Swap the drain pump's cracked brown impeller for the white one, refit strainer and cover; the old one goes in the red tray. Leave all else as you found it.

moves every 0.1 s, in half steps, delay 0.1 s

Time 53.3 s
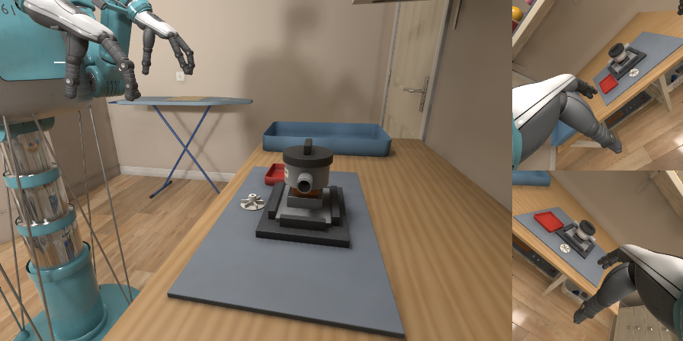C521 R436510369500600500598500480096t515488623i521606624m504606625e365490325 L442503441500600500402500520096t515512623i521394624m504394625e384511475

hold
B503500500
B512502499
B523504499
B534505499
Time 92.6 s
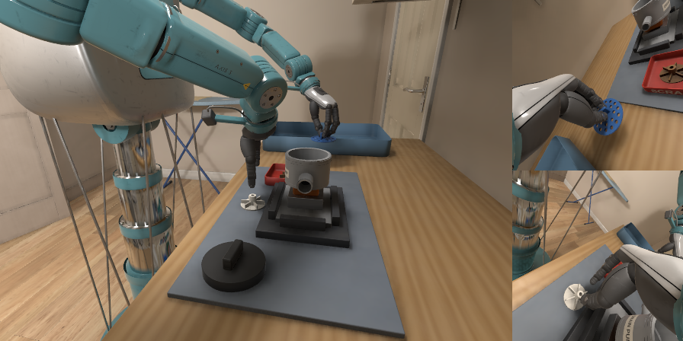C521 R497558392499600500499500600060t516513625i517551625m505627621e453482322 L549549455508599491437512577001t515462624i522446625m504446625e495468530

R500500500
hold
hold
R499510498
R499520494499502498500
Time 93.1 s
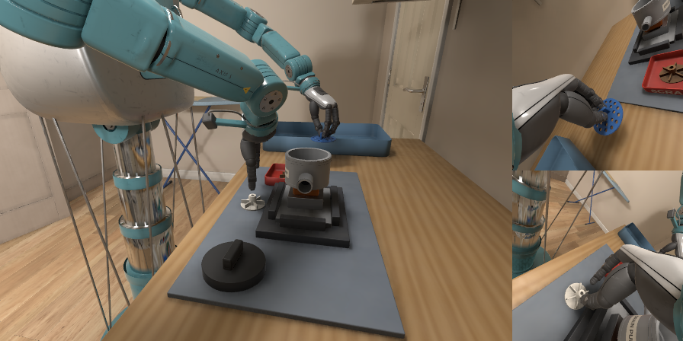C521 R497558392500600500498500600060t516513625i517551625m505627621e453482323 L549549455508599491437512577001t515462624i522446625m504446625e495468530

R499528494499504498500
R498530495500506500500
R498528496
R499520498
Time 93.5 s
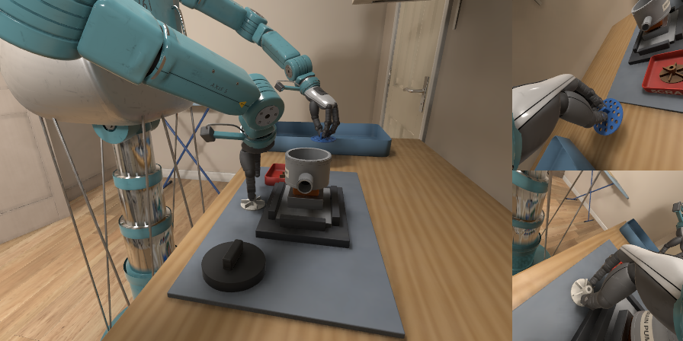C521 R496564390500600500501500600060t516513625i517551625m505627621e452484324 L549549455508599491438512577001t515462624i522446625m504446625e495468530

R502514499
R500510500 Lt502480492i498512495m500507496
R500506500
hold
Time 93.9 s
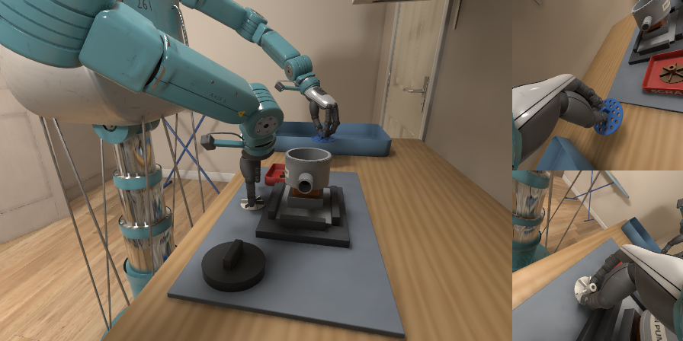C521 R496567390500600500501500600060t516513625i517551625m505627621e452486325 L549549455508599491438512577001t515462624i522446625m504446625e495468530

hold
Rt501505500
Rt500506500
Rt499505500
Rt499504500
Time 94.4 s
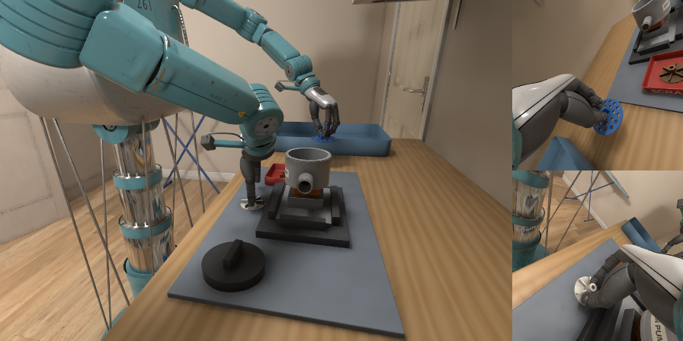C521 R496567390500600500501500600057t517517625i517551625m505627621e452486325 L549549455508599491437512577000t515462624i522446625m504446625e495468530

Rt500504500
Rt500504500
Rt501504500
Rt500504500
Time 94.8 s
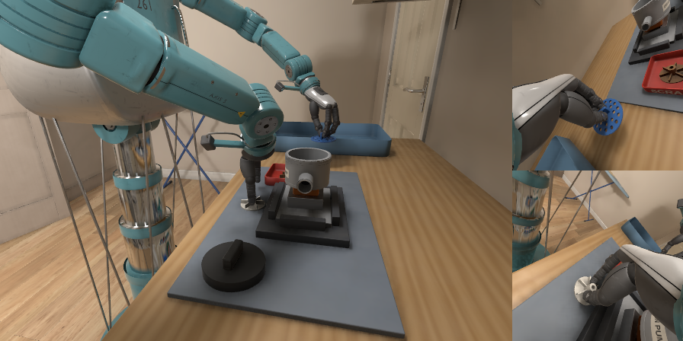C521 R496567390500600500501500600052t516521625i517551625m505627621e452486325 L549549455508599491438512577000t515462624i522446625m504446625e495468530

Rt500504500
Rt499505500
Rt499505500
Rt500506499
Rt500506499
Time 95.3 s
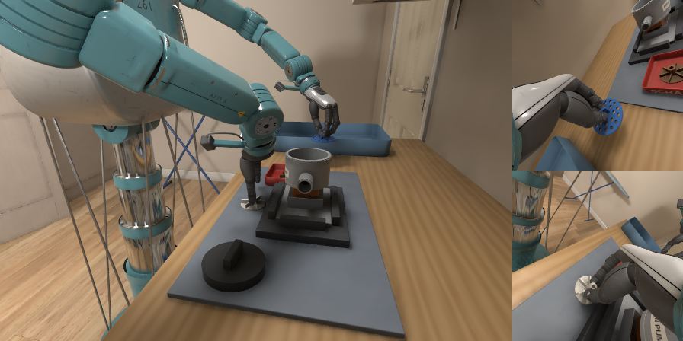C521 R496567390500600500501500600049t515525625i517552625m505627621e452486325 L549549455508599491438512577000t515462624i522446625m504446625e495468530

R500496500t500506499
R500484500i500498500
R500470500499504498500
R500460500499508498500
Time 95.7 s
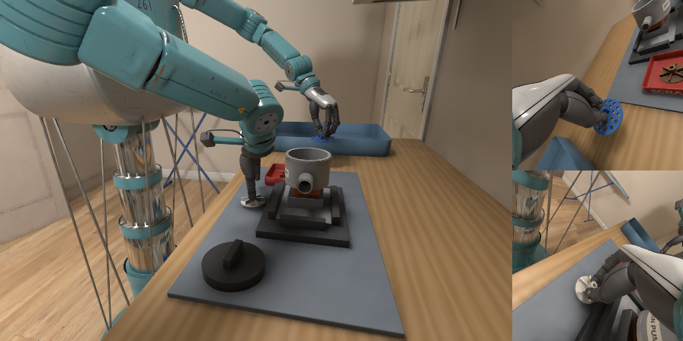C521 R496565390500600500502500600047t515528625i516554626m505627621e452486324 L549549455508599491437512577000t515462624i522446625m504446625e495468530

R500446500500526500500
R500430500501550502500
R500416500503568501500e458478455 L494494496
R500402500502574499500e451490463 L485484491
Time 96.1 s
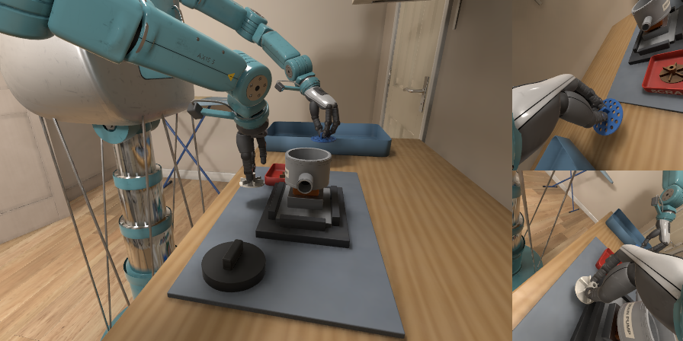C521 R496552390500600499527501596047t515528625i516554626m505627621e449480318 L549549455508599491438512577000t515462624i522446625m504446625e495468530

R511400495500576500500 L476472485
R534408487500578500500 L464460479
R559430476500578500500 L457452473
R582460468500578500500 L451446469
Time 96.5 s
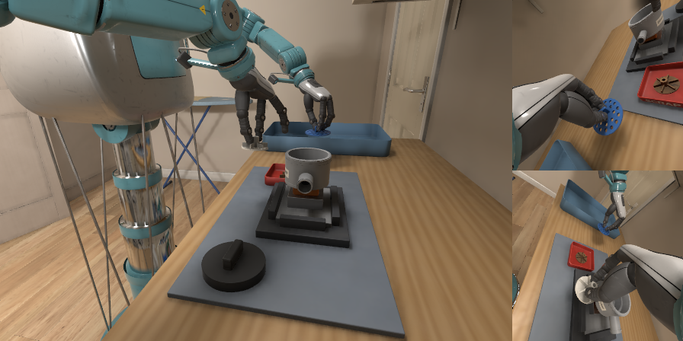C521 R501532388501600499574500568047t515528625i516554626m505627621e442479312 L543542451508599491438512577000t515462624i522446625m504446625e493468532

R593486463500578500500 L450444467
R591502464502578499500 L453446468
R576512470500576500500 L460454474
R555520480500576500500e533530553 L469464481
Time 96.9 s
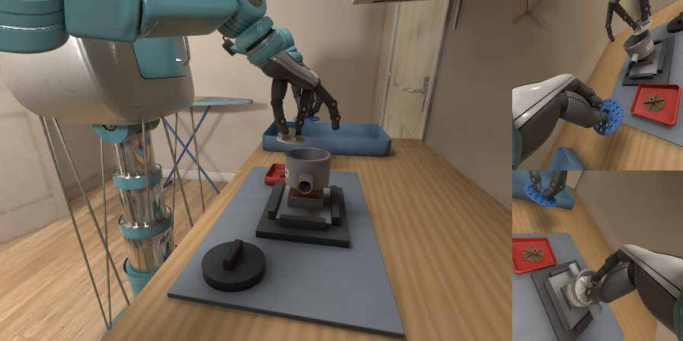C521 R519529381500600500598500517047t515528625i516554626m505627621e447483319 L533531445508599491437512577000t515462624i522446625m504446625e492467535

R534524487500564500500 L478474486
R517526494500540500500 L484482489498498501500i498513494m501507497
R507522497500518500500 L490490493
L495496498500500500500
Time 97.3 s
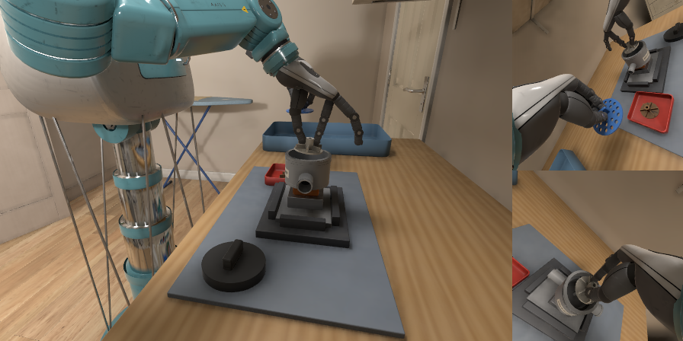C521 R526534378500600501598500479047t515528625i516554626m505627621e452489328 L528525442508599490437512576000t515462624i521446625m504446625e492466535

R500504500
L500500500
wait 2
R498504501
R499508503
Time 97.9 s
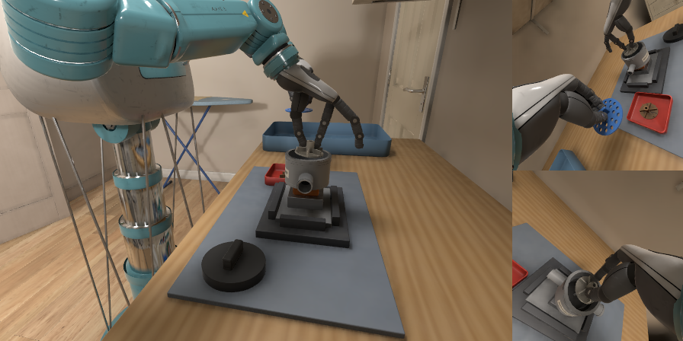C521 R526534378500600500598500478047t515528625i516554626m505627621e452489329 L528525442508599491437512577000t515462624i521446625m504446625e492466535

R499512503
R499512503
R499512503
R498510501
